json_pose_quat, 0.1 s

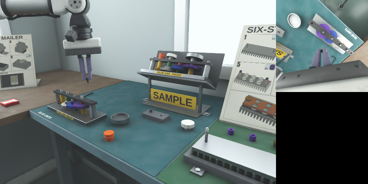R 641 36 125, 0 -1 -100, -62 78 -1, 8. Base. Camera 165 -443 269, 82 49 -30, 50 -87 -4
{"arm": {"position": [0.641, 0.036, 0.125], "rotation": [0.000, -0.330, 0.944, -0.004], "gripper": 0.008}, "base": [0.000, 0.000, 0.000]}

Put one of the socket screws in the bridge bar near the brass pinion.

{"arm": {"position": [0.632, 0.093, 0.119], "rotation": [0.003, -0.403, 0.915, 0.000], "gripper": 0.000}}
